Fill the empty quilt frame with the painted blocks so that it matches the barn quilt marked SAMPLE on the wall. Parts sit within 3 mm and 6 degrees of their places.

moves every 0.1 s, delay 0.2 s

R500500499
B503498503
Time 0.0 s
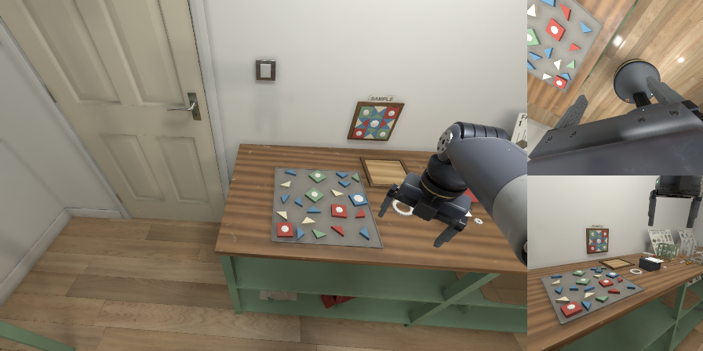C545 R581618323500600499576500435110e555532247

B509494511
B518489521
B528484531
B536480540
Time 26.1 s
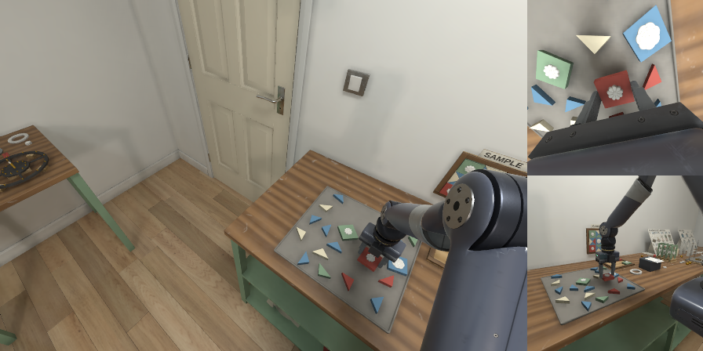C545 R587683337500600501572500431056e569558288

R564499504500498500500
R565499504500498500500
R565499504500497499500
R564499504500497499500
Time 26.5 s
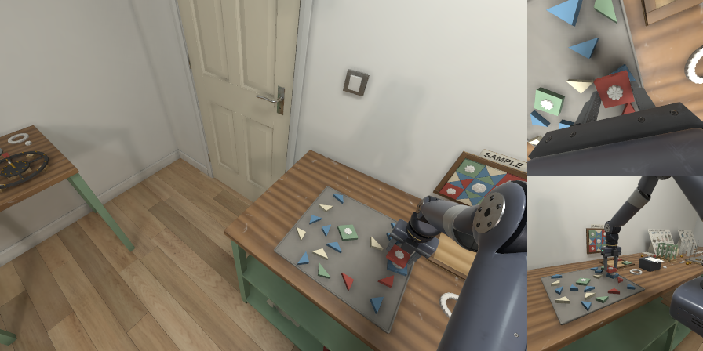C545 R612683339499600500575501433056e581562287

R564499504500498499500
R559501503500498499500
R551503503
R535505502500499500500
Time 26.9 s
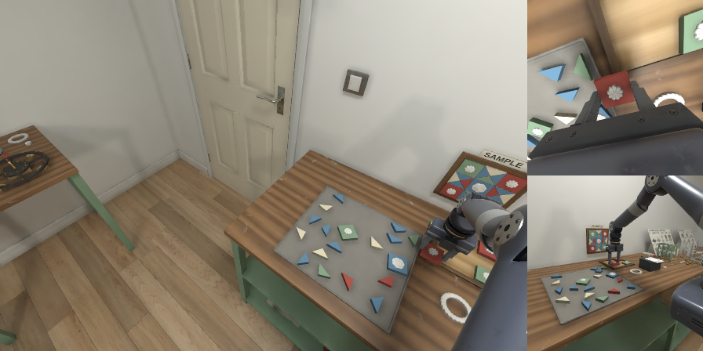C545 R640683341500600500577500436056e595573287

R519505501
R507502500
R501500499
hold
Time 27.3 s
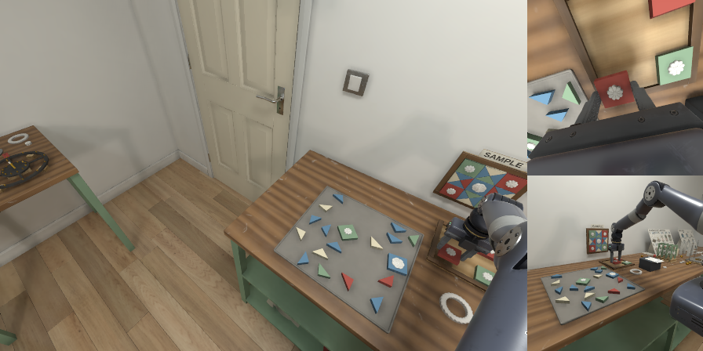C545 R653685342499600500578500437056e603585287

hold
hold
hold
R499499500
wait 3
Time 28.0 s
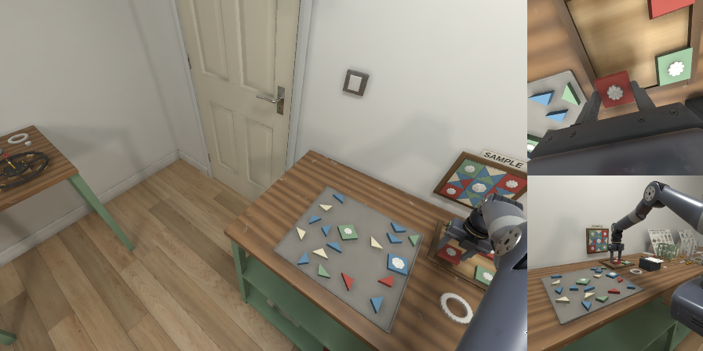C545 R653685342500600500578500437056e604585287

R499500499
R499502500
R500504500500499499500
R500505500
R500505499
R500505499
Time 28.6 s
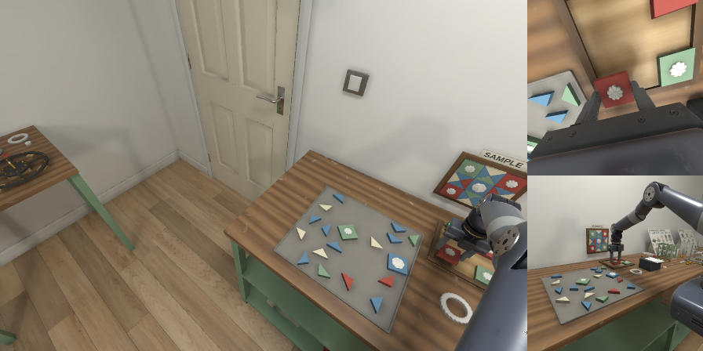C545 R653686343500600500578500438056e603586287

R500505499
R500505499
R500505499
R499505499
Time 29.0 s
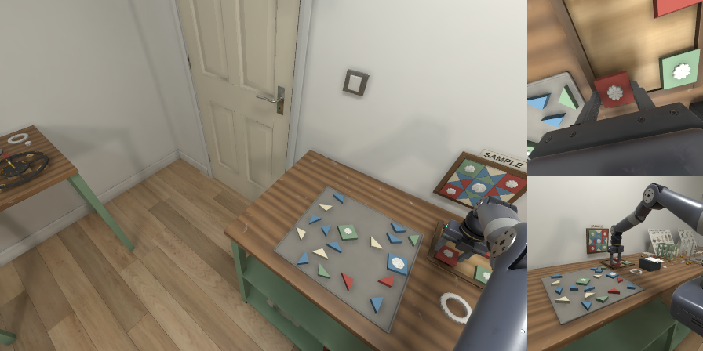C545 R653689343500600500579499438056e604587288

R498504499
R497503499
R497501499
R498500499501500501510
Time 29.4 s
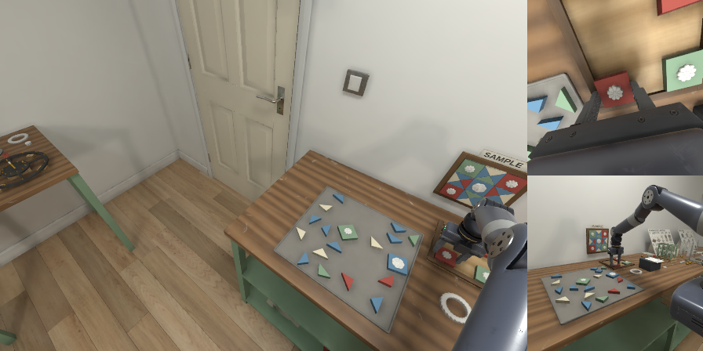C545 R653691342501600500579499438056e604588288

R498500499500500501506
hold
hold
hold
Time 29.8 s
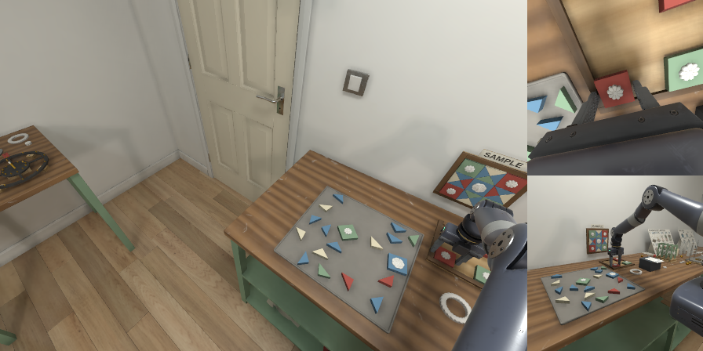C545 R652692342500600500578500438062e604588288

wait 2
R500494499
R498489499
R492482501501502499500
R483477505501505498507
